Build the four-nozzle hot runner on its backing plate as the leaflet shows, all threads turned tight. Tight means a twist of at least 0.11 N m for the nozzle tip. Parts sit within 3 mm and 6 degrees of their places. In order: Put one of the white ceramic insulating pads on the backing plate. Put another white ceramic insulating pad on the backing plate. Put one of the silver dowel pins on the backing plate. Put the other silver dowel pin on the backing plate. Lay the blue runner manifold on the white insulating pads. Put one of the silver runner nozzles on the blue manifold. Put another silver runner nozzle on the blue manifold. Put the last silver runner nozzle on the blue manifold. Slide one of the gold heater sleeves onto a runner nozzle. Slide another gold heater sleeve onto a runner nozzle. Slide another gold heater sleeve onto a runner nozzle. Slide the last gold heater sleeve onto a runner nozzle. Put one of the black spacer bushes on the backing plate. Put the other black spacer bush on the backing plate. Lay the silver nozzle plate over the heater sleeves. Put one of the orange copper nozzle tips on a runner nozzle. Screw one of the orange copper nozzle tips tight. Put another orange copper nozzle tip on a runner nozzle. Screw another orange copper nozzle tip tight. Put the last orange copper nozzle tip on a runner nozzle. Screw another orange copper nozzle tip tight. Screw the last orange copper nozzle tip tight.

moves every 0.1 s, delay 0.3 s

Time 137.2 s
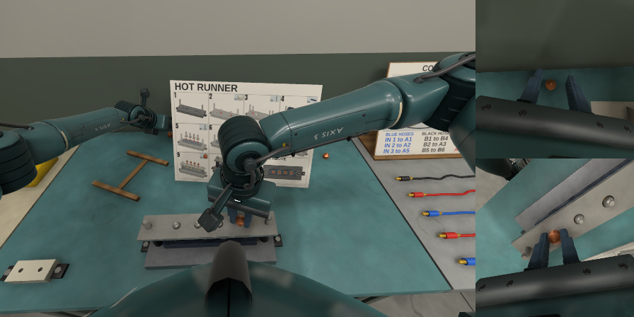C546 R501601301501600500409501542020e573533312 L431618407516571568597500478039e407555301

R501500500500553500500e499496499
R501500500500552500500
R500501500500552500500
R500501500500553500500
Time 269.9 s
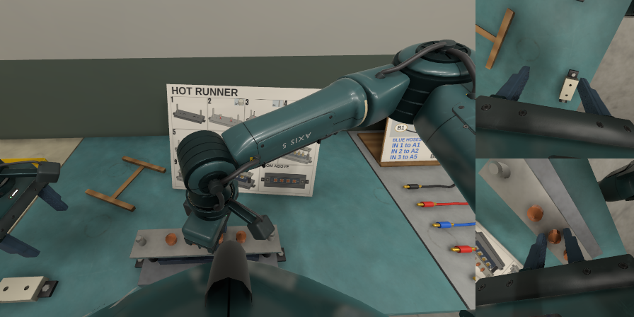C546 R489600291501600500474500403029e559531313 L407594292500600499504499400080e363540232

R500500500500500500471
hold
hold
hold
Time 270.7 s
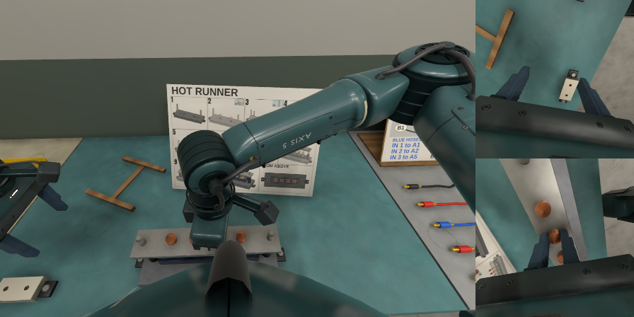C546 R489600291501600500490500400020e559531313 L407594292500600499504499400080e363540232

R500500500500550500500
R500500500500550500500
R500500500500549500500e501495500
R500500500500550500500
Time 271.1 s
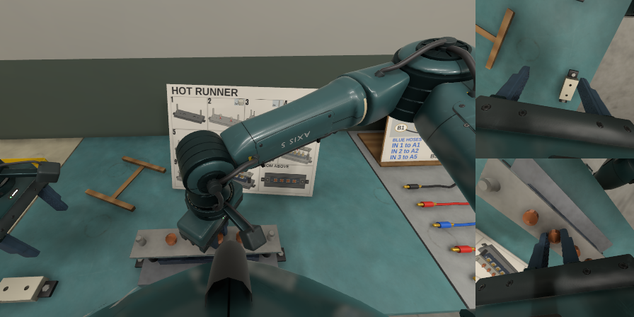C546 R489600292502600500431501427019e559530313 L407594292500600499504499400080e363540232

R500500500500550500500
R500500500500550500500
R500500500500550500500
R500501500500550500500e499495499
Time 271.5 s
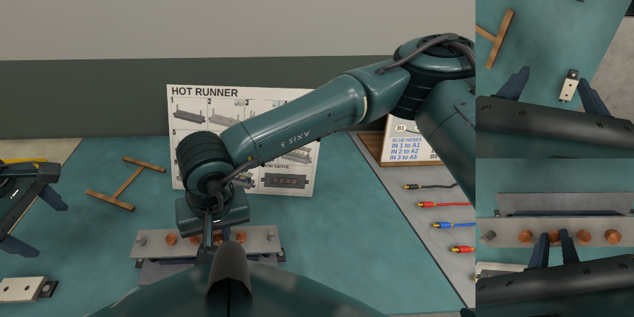C546 R489600292502600500400502493019e558529313 L407594292500600499504499400080e363540232

R500501500500550500500
R500501500500549500500
R500501500500549500500
R500501500500550500500
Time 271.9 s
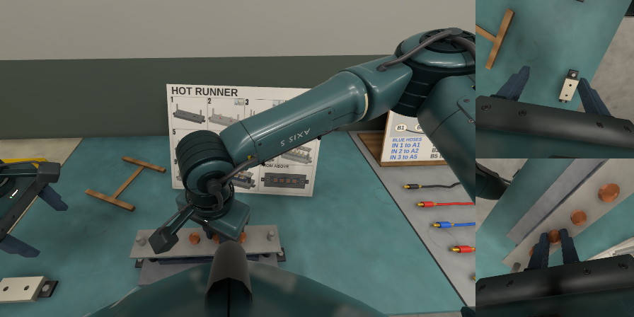C546 R489600292502600500422501563019e558527313 L407594292500600499504499400080e363540232

R500501500500550500500e498494499
R500501500500549500500
R500501500500548500500
R500501500500541500500
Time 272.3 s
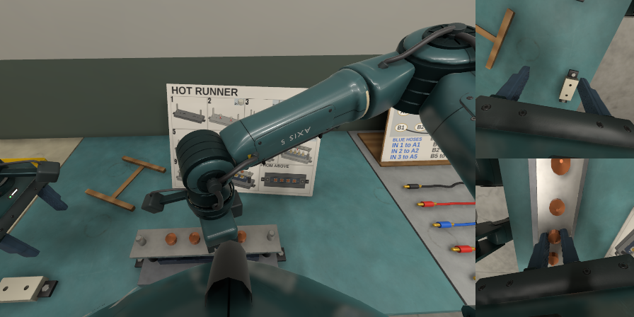C546 R489600292501600500486501599019e558526313 L407594292500600499504499400080e363540232

R500501500500531500500
R500501500500527500500
R500501500500527500500
R500500500500527500500
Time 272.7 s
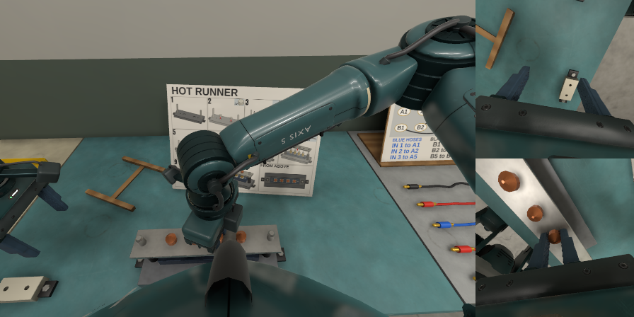C546 R489600292501600500540500592019e558525312 L407594292500600499504499400080e363540232

R500500500500525499500
R500500500500515499500
R500500500500506500500
hold
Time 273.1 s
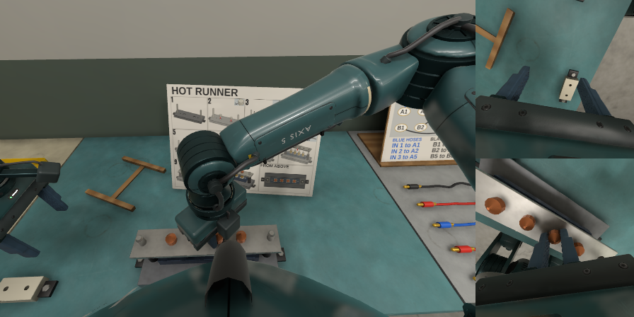C546 R489600292501600500575499566019e557524312 L407594292500600499504499400080e363540232

hold
R500500500500500500511
hold
hold
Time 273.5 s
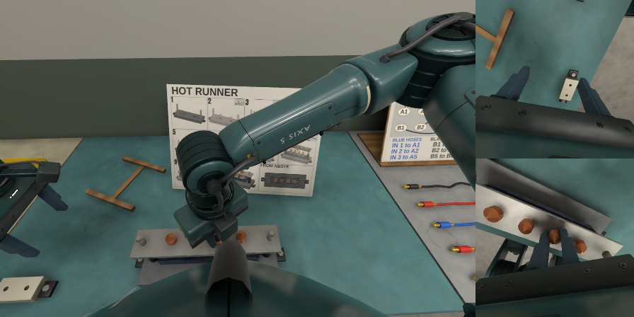C546 R489600292502600500578499562019e557524312 L407594292500600499504499400080e363540232

hold
R500498500
R501487500e502488497
R505475501500500500540e510484496
R521476502500500500540e527487495
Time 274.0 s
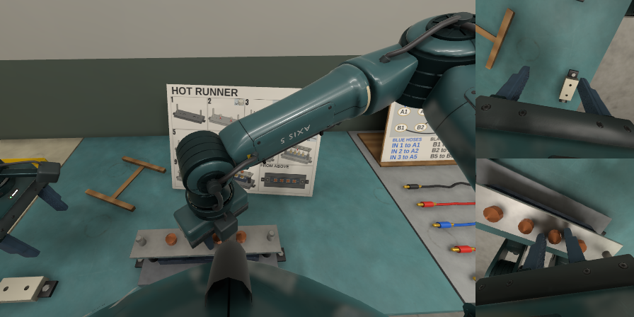C546 R489600292502600500578499562030e557524312 L407594292500600499504499400080e363540232

R538484504500500500540e542490492
R547492506500500500537
R549497505
R549500505
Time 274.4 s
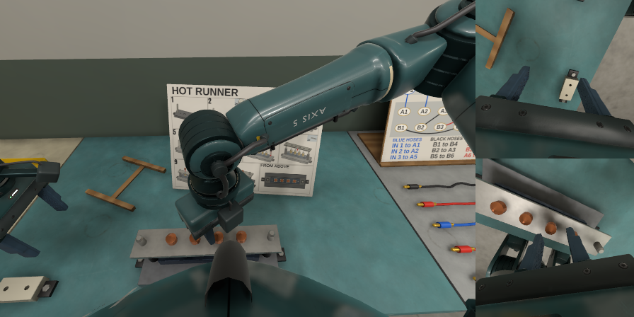C546 R496591292501600500578499562047e568518310 L407594292500600499504499400080e363540232

R549500506
R550500506
R550501505
R549501505
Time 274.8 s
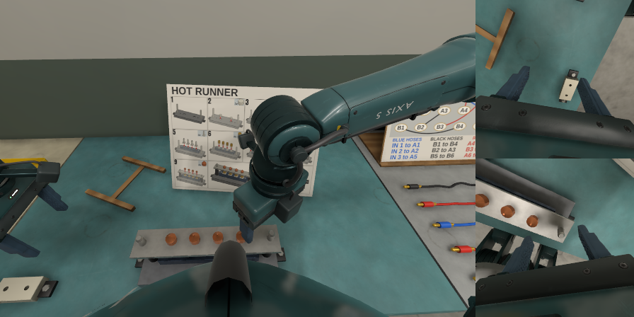C546 R517590294501600499578500562079e592519302 L407594292500600499504499400080e363540232

R549501506e546509457
R548501506
R546503505
R537507504
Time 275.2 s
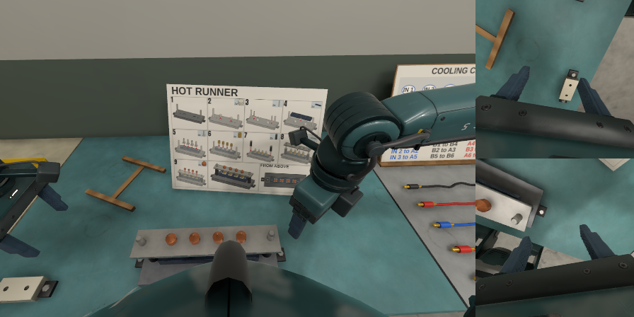C546 R538590296500600499578500562079e614524285 L407594292500600499504499400080e363540232

R526509503
R513506501
R504502500
R500500500
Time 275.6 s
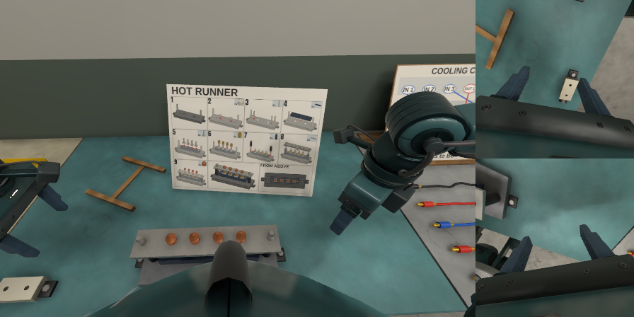C546 R556592298500600499578501562079e625530269 L407594292500600499504499400080e363540232

hold
hold
hold
hold
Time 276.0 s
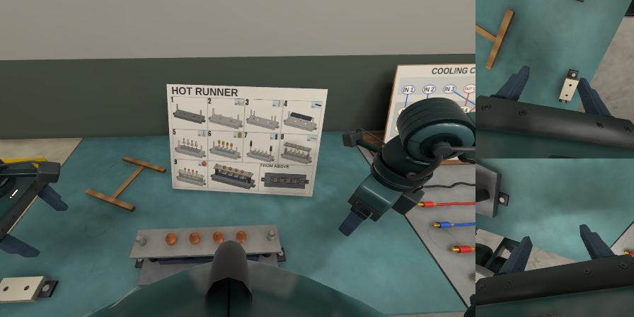C546 R558593298500600499578501562079e626531268 L407594292500600499504499400080e363540232

hold
hold
hold
hold
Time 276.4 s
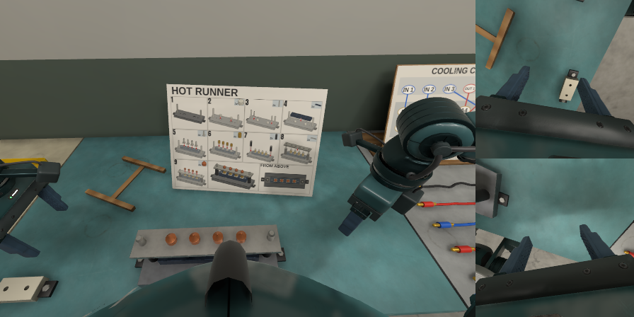C546 R558593298500600499578500562079e626531268 L407594292500600499504499400080e363540232

hold
hold
hold
hold
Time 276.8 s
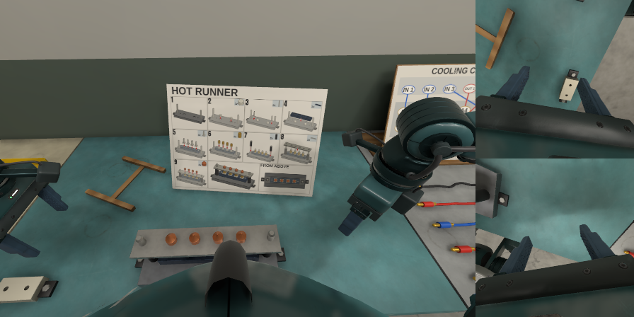C546 R558593298500600499578500562079e626531268 L407594292500600499504499400080e363540232

done
